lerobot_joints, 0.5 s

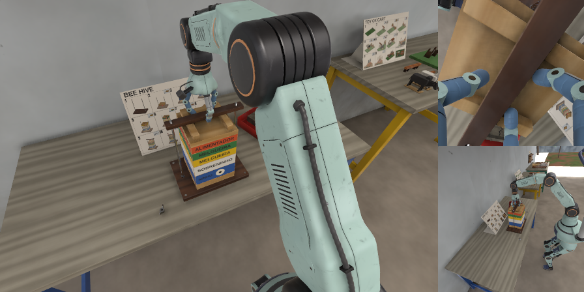R joints 10 29 72 1 74 -1, 550 -101 1068, -4 -1 -100, 99 -16 -4, 56, tips 0 -36 146, 31 18 147, -31 18 146. Torso joints 272. Base. Camera 40 167 1521, 57 -37 -74, -54 -84 0
{"j1.pos": 10.2, "j2.pos": 29.1, "j3.pos": 71.6, "j4.pos": 0.7, "j5.pos": 73.6, "j6.pos": -1.2, "grip.pos": 39, "thumb_x.pos": 0.0, "thumb_y.pos": -36.2, "thumb_z.pos": 146.3, "index_x.pos": 31.3, "index_y.pos": 18.2, "index_z.pos": 146.6, "middle_x.pos": -30.8, "middle_y.pos": 18.0, "middle_z.pos": 146.4, "t1.pos": 272.3, "forward.pos": 0.0, "left.pos": 0.0, "turn_left.pos": 0.0}

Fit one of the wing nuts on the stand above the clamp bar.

{"j1.pos": 9.5, "j2.pos": 27.0, "j3.pos": 70.6, "j4.pos": 0.4, "j5.pos": 76.2, "j6.pos": -1.4, "grip.pos": 39, "thumb_x.pos": 0.0, "thumb_y.pos": -36.5, "thumb_z.pos": 146.3, "index_x.pos": 31.1, "index_y.pos": 18.2, "index_z.pos": 146.0, "middle_x.pos": -30.7, "middle_y.pos": 17.9, "middle_z.pos": 146.3, "t1.pos": 272.3, "forward.pos": 0.2, "left.pos": 0.0, "turn_left.pos": 0.0}
